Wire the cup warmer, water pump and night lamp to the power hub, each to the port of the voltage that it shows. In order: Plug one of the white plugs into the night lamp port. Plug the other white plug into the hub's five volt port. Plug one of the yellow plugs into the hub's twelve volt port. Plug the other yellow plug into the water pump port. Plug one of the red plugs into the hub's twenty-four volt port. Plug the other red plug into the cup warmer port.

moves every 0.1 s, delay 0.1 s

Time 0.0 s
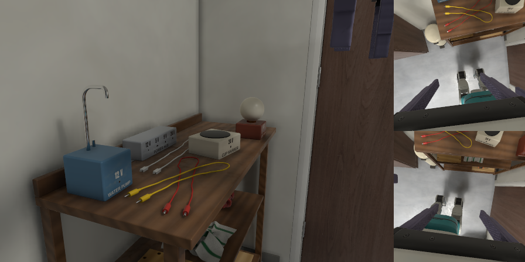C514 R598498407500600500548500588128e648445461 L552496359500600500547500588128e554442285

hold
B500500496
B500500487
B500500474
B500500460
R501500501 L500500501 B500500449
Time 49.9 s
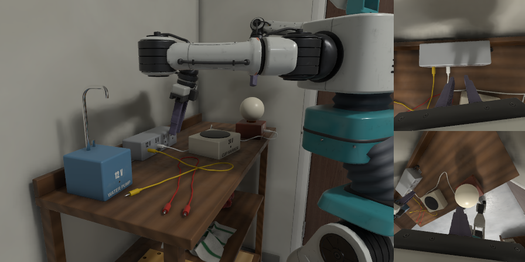C514 R558524543488591461592525529000e628474528 L478562489476597508532500595030e475497411

B500500524
L500500499 B500500533
R499500500 L500500499 B500500541
B500500550
R499500499500499500500 B500500558
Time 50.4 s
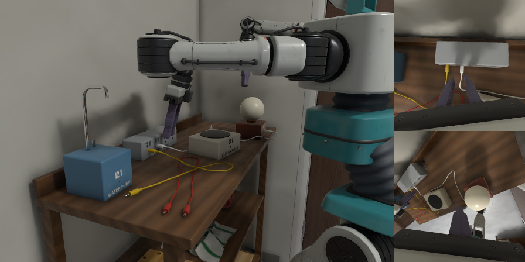C514 R546524537491591460589525538000e617474529 L472562475475597505522500598030e477497397

L500500499 B500500564
L500500499 B500500569
L500500499 B500500574
B500500578
B500500580
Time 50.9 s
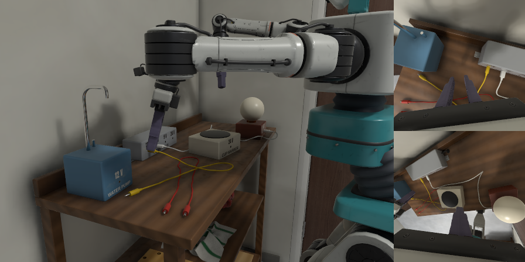C514 R520524517502591459576525560000e590475526 L463562439474597499498500600030e487497364

B500500580
R500500500 B500500580
B500500579
B500500577
B500500573
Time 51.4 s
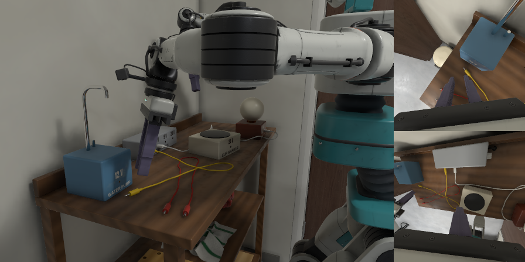C514 R494524482515591462553525581000e555475512 L466562389476597491465500594030e516497324

R500500500 B500500568
B500500562
B500500555
B500500547
R500500501 B500500539
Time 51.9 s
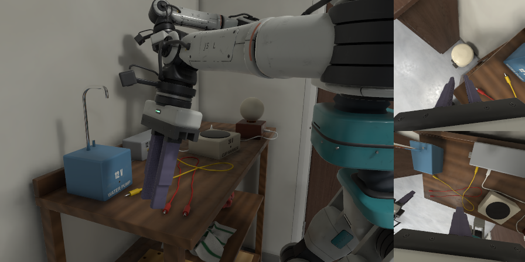C514 R483524452524591467532525592000e536475497 L479562355479597486444500583030e541497305

L499500501 B500500530
B500500521
R500500501 B500500511
R500500502 L500500501
hold
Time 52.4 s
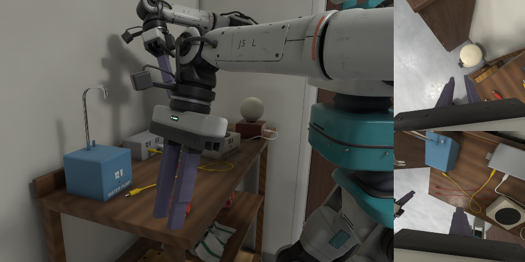C514 R481524441526591469524525594000e532475492 L484562345480597484437500578030e549497300

hold
R500500499
hold
hold
hold
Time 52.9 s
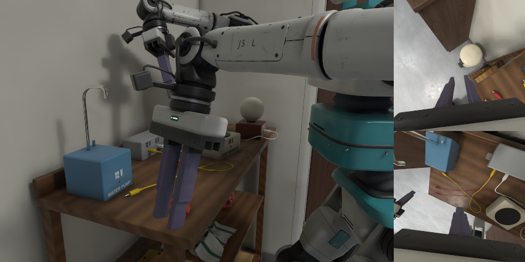C514 R481524442526591469524525594000e532475492 L484562345480597484437500578030e548498301

R499494507 L494500513499499501500
R498488514501501501500 L488500527499497501500
R497486516 L483500539498496501500
R498489513501501501500 L480500546498495502500
R499493508 L479500549498495503500
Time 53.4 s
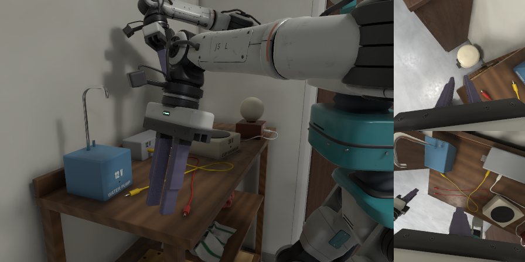C514 R481520447525592470525524594000e532473494 L479562358480596481433501575030e539498308

L479500549498495503500e466499544
L479500548498495503500e471497547
L479500548498495503500e474498549
L479500548498495502500e478500553
L480500548499496502500e482500554
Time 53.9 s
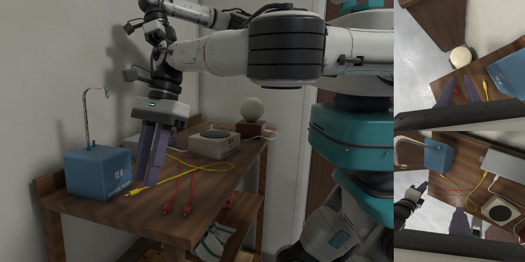C514 R480519448524592470525524594000e533472495 L468562384478594474426501567030e522498334

L480502548499496503500e487501555
L481504543499496503500
L486512528499497502500
L492520512
L496516502
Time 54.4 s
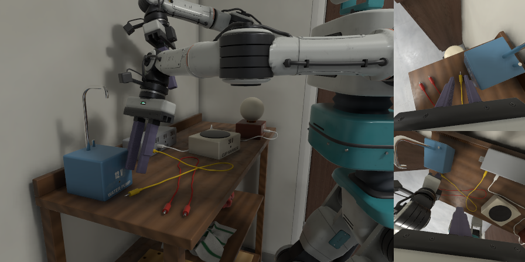C514 R480519449524592470525524594000e533472495 L459566405478593470421501562030e516499362

hold
hold
L500499500500500501500
hold
hold
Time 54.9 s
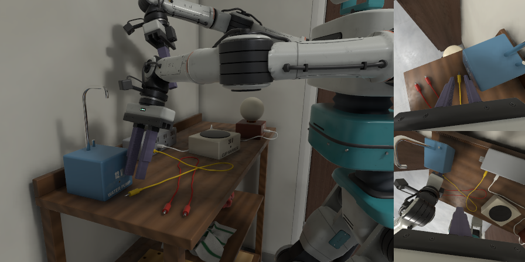C514 R480519448524592470525524594000e533472495 L459568405477593470421500562030e516501363

hold
L500509499500503500500
L500517498500505500500
L501518498500505499500
L500515499500504499500
R500500500 L500513500
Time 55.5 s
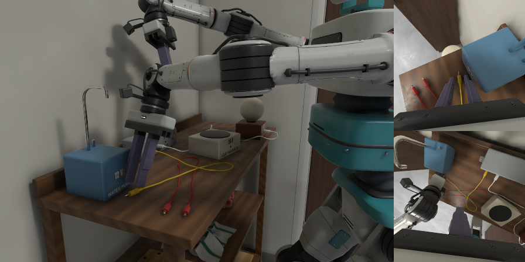C514 R480519448524592470525524594000e533472495 L459574405476593472425500566030e516504361

L500512500
L500508500
hold
hold
L500500500500500500470
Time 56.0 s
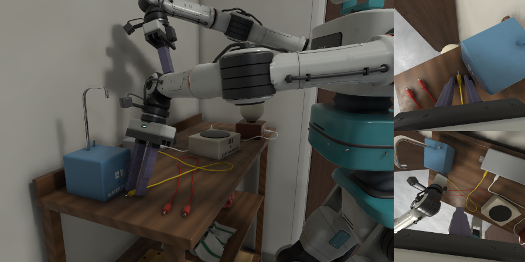C514 R480519448524592470525524594000e533472495 L459578405475593472426501567030e517506361

hold
hold
hold
hold
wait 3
R491507492498502504500 L500487500e499489499
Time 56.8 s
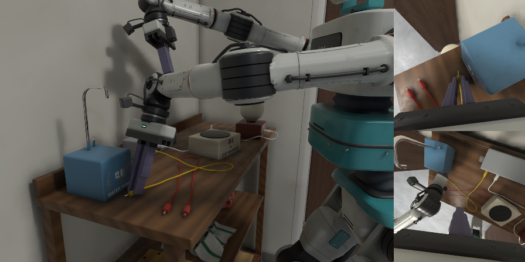C514 R480519448524592470525524594000e533472494 L459578405475593472426501567011e517506361

R481514484494505507500 L500475500500502500500
R476518479492507509500 L502475498500508500500
R472519476491508511500 L504484496500514500500
R470520474490508511500 L504492495500518500500
R470520474489508511500 L504497496500519500500
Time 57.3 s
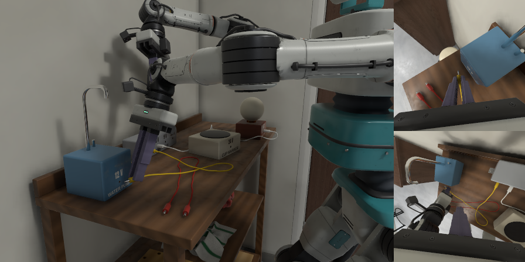C514 R467528437505590456530541586000e532477499 L460569403470593477440500580011e517500353

R470520475489508512500 L504500496500518499500
R469520476490508512500 L504500496500518499500
R470520475490508512500 L505500496500519500500
R471521475490508511500 L505501496500519500500
R477521479492506509500 L505501496500518499500e507498479
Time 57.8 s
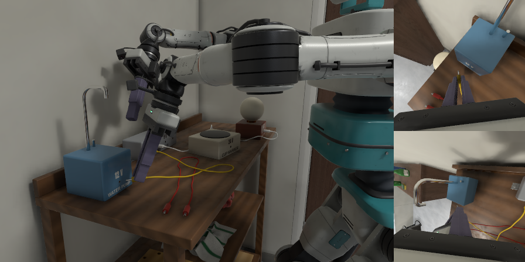C514 R451539424480578441531562572000e530487501 L462569401464593489472500596011e519500341

R484521483495504506500 L505500496500518499500e507496480
R490521486 L505500496500519499500e508497479
R494520490e498510489 L506501496500519500500
R497511494 L505499497501518500500
L506500497501518500500
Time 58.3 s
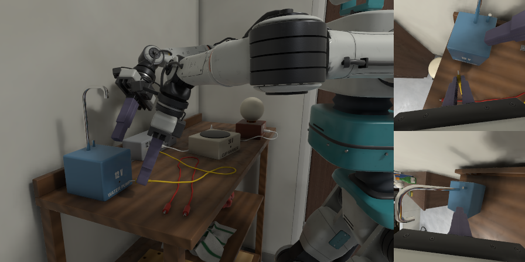C514 R446549417474574439530567568000e529494497 L465569399463593501503500600011e523499332

L506501496500519500500
L504501497500518500500
L498503499500517499500
L491506503500514499500
L485509506500508500500
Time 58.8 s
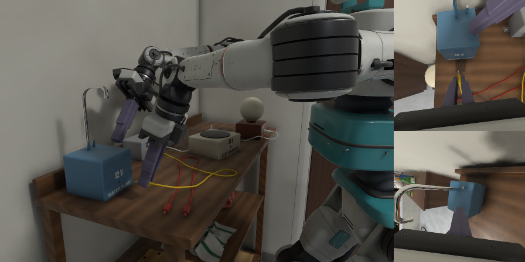C514 R446549417473574439530567568000e529494496 L465570398466593514538500593011e527501325

L483509507500503501500
L489505505
hold
R500500500 L499500500
hold
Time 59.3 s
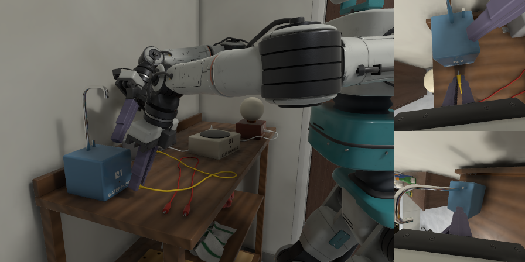C514 R446549417473574439530567568000e529494496 L460572401466593515540500591011e525502328

hold
hold
hold
R499506497
R497511494500500501500
R498512494 L495500504
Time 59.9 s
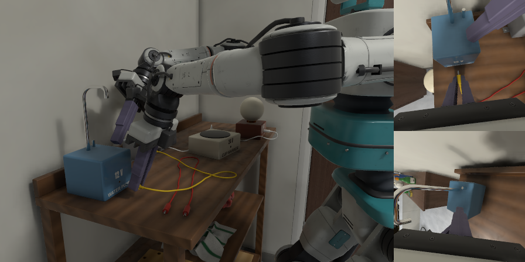C514 R446551417473574439530567568000e529494496 L460573400466593515540500592011e525502328

R499509498 L491500509500500501500
R499508501 L491500508
R499511501 L492500504500500501500
R499512501 L492500502
L492501503
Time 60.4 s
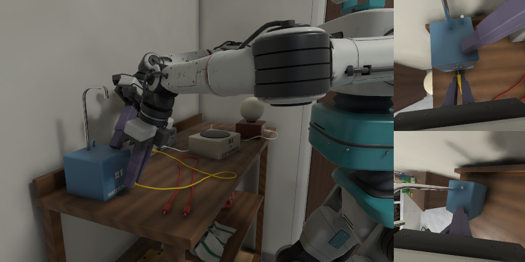C514 R445553415472573438529568567000e528497495 L457572404465592515540500591011e523503332

L491501503
L492501503
L493500502501500501500
hold
L496500501
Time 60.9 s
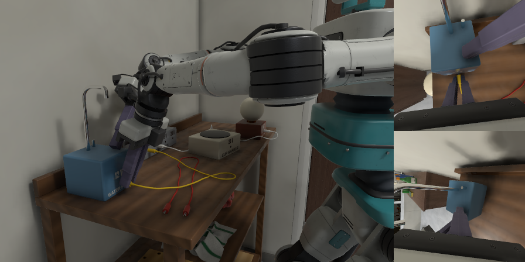C514 R445553415472573438529568567000e528497495 L454573405465592515540500591011e522503334

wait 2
L494500502
L490500503
L488500504
L486500505
L488500504
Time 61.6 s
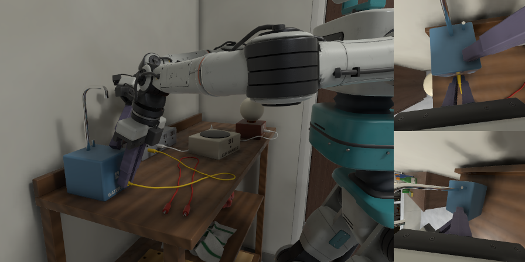C514 R445553415472573438529568567000e528497495 L452572405467593515541500591011e521503337

hold
hold
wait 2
L496500501
L499500500501500502519
L500500500
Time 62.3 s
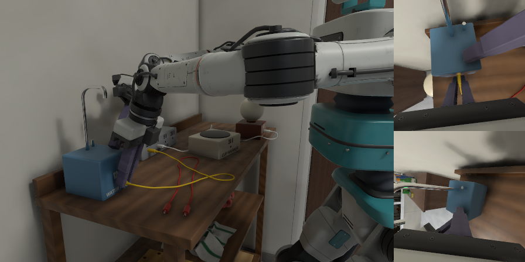C514 R444553416471573438529568567000e528497495 L452573406466593515541500591011e521503337

hold
hold
hold
hold
R503509501 L500500499
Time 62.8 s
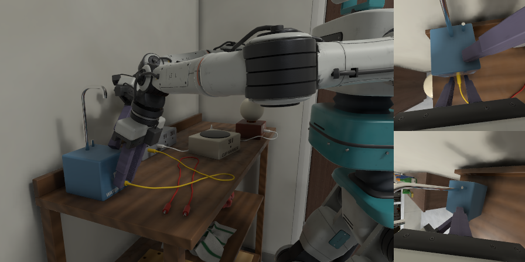C514 R444553416471573438529568567000e528497495 L452572406465592516541500591030e521503336

R504496505 L504491497e502491494
R505482510 L509481495500499500500
R504472511 L513477494500494499500
R504476509 L515480492501488498500
R502489505 L512488492501485498500
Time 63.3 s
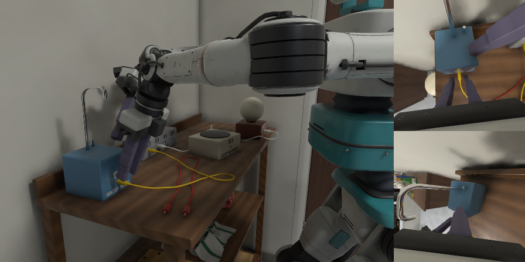C514 R446546419472574439530567568000e529492498 L455566404464592514537500593030e522499333

R501497502 L510495492501483498500
R500500500 L509499494501482497500
L508500494501482497500
L508501494501482497500
L508501493501482498500e499497502
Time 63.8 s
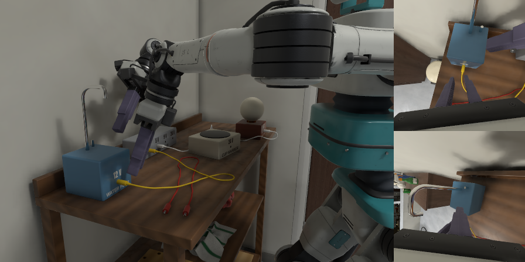C514 R446543420473574439530567568000e529491500 L461562400465594505506497600030e523497332

L508501493501482498500e499497502
L508501494501482498500e499497503
L509501494501482497500
L509500494501482497500
L509499494501482497500
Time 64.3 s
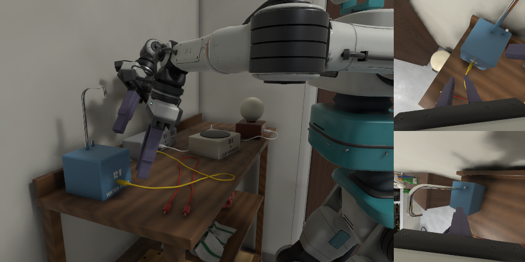C514 R446543420473574439530567568000e529491500 L466562396470595495468495595030e522496333

L509501494501482498500
L508501494501482498500
L509501494501482498500
L509500494501482497500
L509500495501482497500
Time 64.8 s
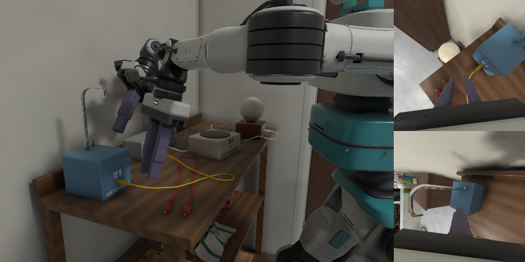C514 R446543420473574439530567568000e529491500 L470563393476596488441495580030e522496334

L509500495501482498500
Re500500500 L509500495501482498500e500498500
L509500494501482498500e500498500
L509500495501482498500e500500500
L509501495502482497500e500502500
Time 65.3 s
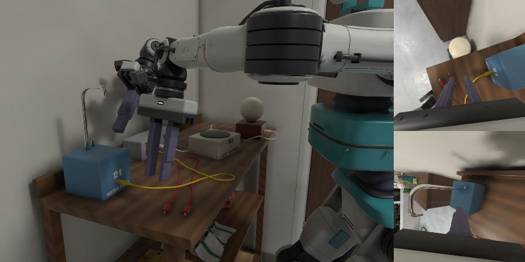C514 R446543420473574439530567568000e529490500 L475562389486598483415497553030e522496335

L509501495502482497500e501500498
L509502494501482498500e501503497
L509505494501483498500e501505497
L507513495501488498500e500507499
L503519496500493499500e501507498
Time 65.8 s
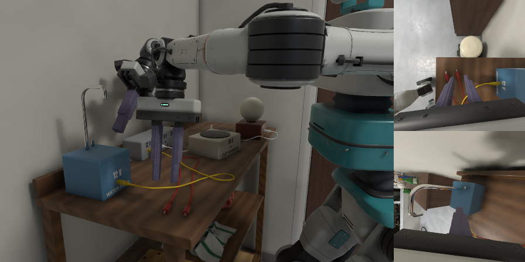C514 R447543420473574439530567568000e529491500 L480564387496598483403499522030e522499334

L501514498e500505500
Le500502500
hold
hold
hold
hold
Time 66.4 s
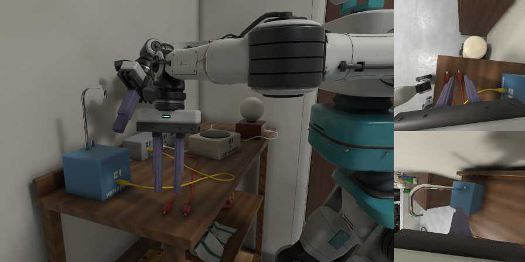C514 R446543420473574439530567568000e529491500 L481569386497598483402500519030e522500334

hold
L500509499
L499517499
L499518499500499500500
L499515500
L500514499
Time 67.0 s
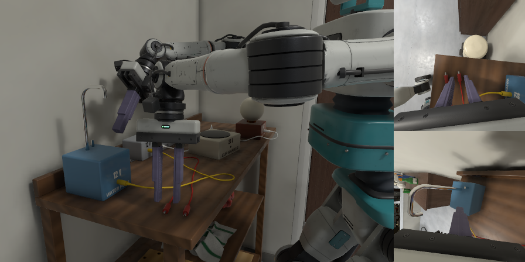C514 R446543420473574439530567568000e529491500 L480575385497598483402500518030e522503334

L500512499
L500507500
L500502500
hold
L500500500501500500470
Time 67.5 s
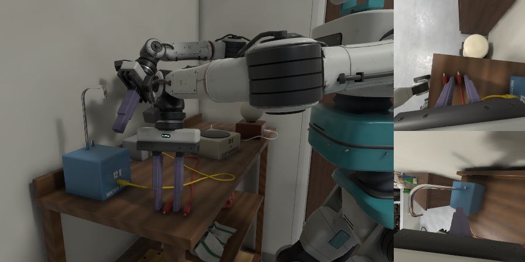C514 R447543420473574439530567568000e529491500 L480579385497598483402500518030e522505334

hold
hold
hold
hold
hold
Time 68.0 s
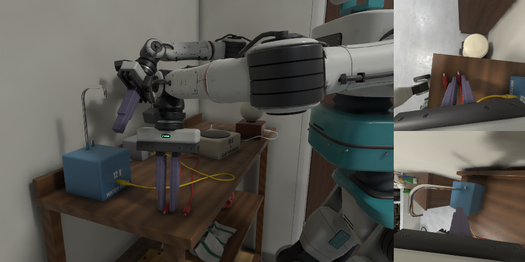C514 R446543420473574439530567568000e529491500 L480579385497599483402500518011e523505333

hold
hold
R506498508501500498500 L500488500
R512496517503499495500 L499475501500502500500
R520493529506498492500 L499469503499506500500
R528491537508497489500 L499469506499511500500
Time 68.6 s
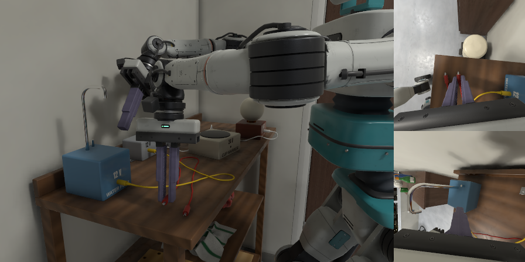C514 R452542427479579442533562571000e531488504 L480570386496598483402500522011e522501333

R532489543508496487500e509480518 L499472509500515499500e498483504
R534489544508496486500e508481515 L498475510500517499500
R534489545509496486500e508486514 L497477510500517500500
R533489545510496487500e507489512 L497478511500517500500
R530489542509496488500e507489509 L497478511500517500500
